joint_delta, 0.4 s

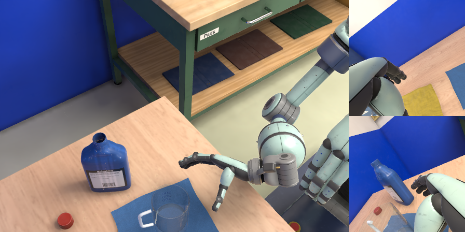R joints 32 14 -34 100 139 97 -41, 652 -254 127, 91 -14 -40, -15 -99 0, 96, tips 16 -27 115, 21 120 115, 4 120 117, -13 121 113. L joints 119 10 -82 72 -100 94 -119, 592 -19 437, 0 0 -100, -100 0 0, 96, tips 15 12 123, 21 -106 124, 4 -106 125, -13 -107 122. Torso joints 178. Camera 998 69 953, -42 -49 -76, -76 65 0

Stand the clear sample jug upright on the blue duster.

done
